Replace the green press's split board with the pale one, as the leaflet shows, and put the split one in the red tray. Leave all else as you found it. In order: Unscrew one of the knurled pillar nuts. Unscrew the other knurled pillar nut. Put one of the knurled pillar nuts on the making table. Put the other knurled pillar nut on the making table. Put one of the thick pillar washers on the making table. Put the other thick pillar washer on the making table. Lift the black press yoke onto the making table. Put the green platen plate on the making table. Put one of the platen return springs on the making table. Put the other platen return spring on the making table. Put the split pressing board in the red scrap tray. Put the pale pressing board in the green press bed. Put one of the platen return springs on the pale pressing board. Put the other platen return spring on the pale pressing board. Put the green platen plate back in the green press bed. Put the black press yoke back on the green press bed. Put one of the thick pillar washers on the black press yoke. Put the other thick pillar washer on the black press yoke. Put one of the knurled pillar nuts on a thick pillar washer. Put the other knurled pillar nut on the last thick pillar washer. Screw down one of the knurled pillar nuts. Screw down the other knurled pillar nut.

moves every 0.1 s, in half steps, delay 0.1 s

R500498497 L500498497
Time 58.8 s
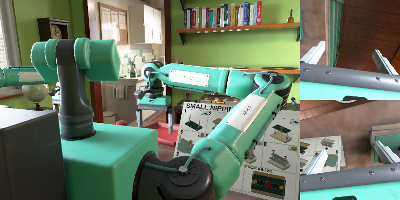C512 R501573459500600500408500539110e585532420 L394581531499600499408500540110e332522462

R501496496 L500494497
R503486497e500490500 L501484498e505486504
R501472498e502476501 L503472497e505472504
R500462497e500464503 L501460496e503462503
R501454496e499460502 L501452496e503458503
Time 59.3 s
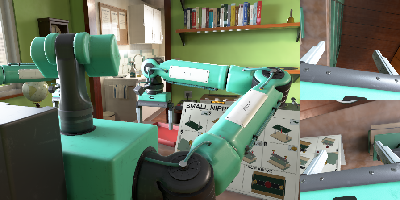C512 R501568459500600500408500539110e584526420 L394576531499600499408500540110e332517461

R501448496e499458502 L500446497e506454502
R501452498e499460502 L500452497e506456502
R501458498e499462502 L503458497e505460504
R500464497e500466503 L503464497e503462505
R501462496e500462503 L501460496e503460503
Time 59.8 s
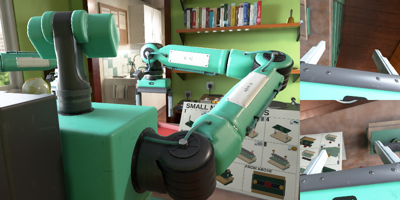C512 R501557459500600499408500539110e584517419 L394565532500600499408500539110e333508461

R501458496e500462500 L501458496e503458503
R501456496e500462500 L500456497e505458504
R501460498e500464503 L500458497e505460504
R501462498e500464503 L501460496e503460505
R500460497e500462503 L503460497e503460505
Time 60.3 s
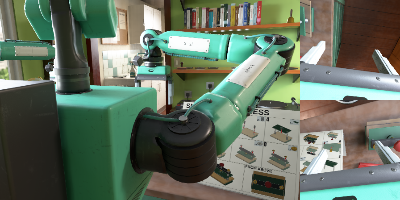C512 R501546459500600500408500539110e584506420 L394554531499600499408500539110e333497461

R501456496e500460500 L501454498e505456504
R501460496e500462500 L500458497e505458504
R503462497e502464501 L501460496e503460503
R501464498e500464503 L501462496e503460505
R501470498e502468504 L501470496e503462505
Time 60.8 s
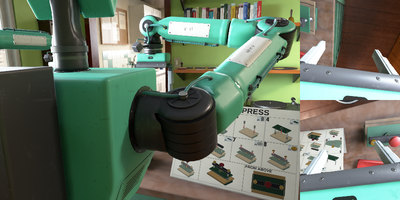C512 R501535459500600500408500539110e584495419 L394543531500600499408500540110e333486461

R501482496e500482503 L501482496e503476505
L501492498
hold
hold
L501496496
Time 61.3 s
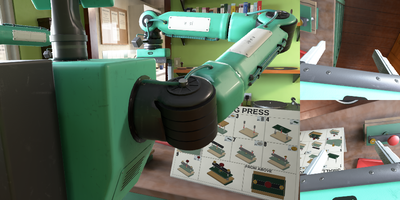C512 R501532459500600500408500539110e585490420 L394540532499600499408500539110e333481462

hold
hold
L501498498503502500500
L500500503506504500500
L499502507508508497500
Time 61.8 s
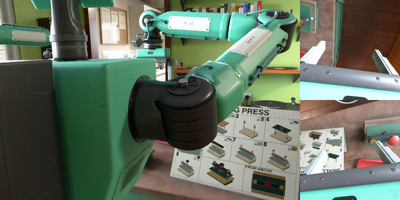C512 R501532459500600500408500539110e585490420 L394540532500600501409499540110e332481461

L501504511511512496500e496504499
L501506517515516497500e495502496
L501508520520520496500e491508495
L502508523522526496500e485514493
L503506527525530495500e484516491
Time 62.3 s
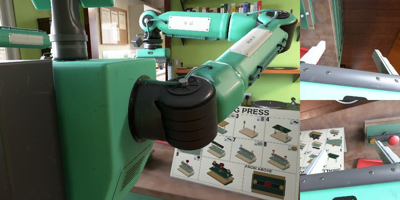C512 R501532459500600500408500539110e585490420 L394543537505599514416496553110e329483460

L506506529531532495500e482520490
L511504530535536496500e479522487
L516500530539542497500e479524487
L522494530543546500500e478528489
L529488528547548501500e478532489
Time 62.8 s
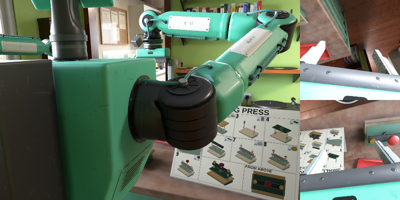C512 R501532459500600500408500539110e585490420 L396545546518590541439478576110e323489456

L537484524551552502500e478536489
L544476517557554504500e476542488
L545464512567556505500e475552486
L541450511573552505500e472562484
L533440508574546506500e475568486
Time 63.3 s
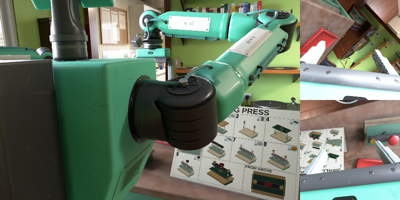C512 R501532459500600500408500539110e585490420 L408537553547555569485428568110e315505451

L535434499577542509500e480578493
L546430487583542508500e486586501
L559426469589542511500e492588506
L567422450594538510500
L576422428598536508500
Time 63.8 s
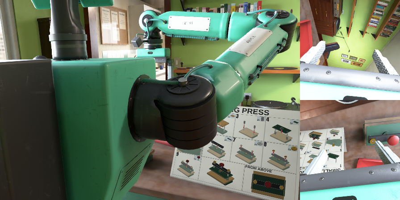C512 R501532459500600500408500539110e585490420 L420520550571508570508400504110e311522450

L585420404605536506500
L588426383607534502500e531586540
L588432365609534499500
L573446378593530493500
L549474447552526489500
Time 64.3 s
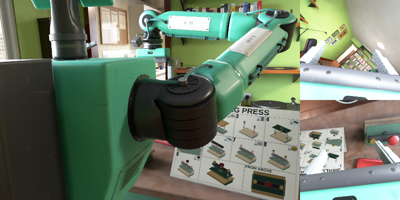C512 R501532459500600500408500539110e585490420 L445499519588457519495450413110e320548462

L527498526505522491500
L521510568477520496500e545512552
L527514573473520501500e546506553
L535516567475520505500e549498553
L551518544484522510500
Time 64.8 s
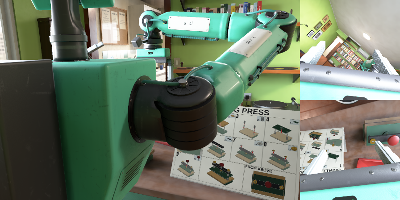C512 R501532459500600499408500539110e584490420 L452501531589455507477444421110e330552474

L585526497510530516500
L611536445540536524500
L620548419555540529500e594492568
L613560415558540531500e597486562
L603572420558538537500e596474557
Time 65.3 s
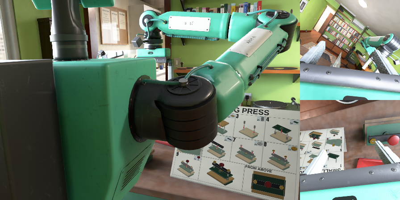C512 R501532459500600499408500539110e585490420 L479511523592477468462458418110e350550491

L590578430558536540500
L575580441554534541500
L562580456553532543500e591452536
L549576471553528546500e589452529
L536570486552524547500e584448522
